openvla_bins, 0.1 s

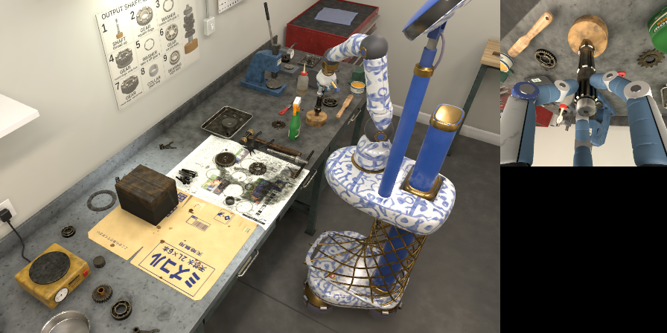R 353 -373 1979, -1 41 91, -100 -3 1, 20, tips 0 -15 142, 19 7 145, -17 7 146. Base. Camera 1248, 1 -75 -66

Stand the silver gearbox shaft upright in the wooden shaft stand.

129 127 127 128 128 128 10 128 128 128 128 128 128 128 128 128 128 128 128
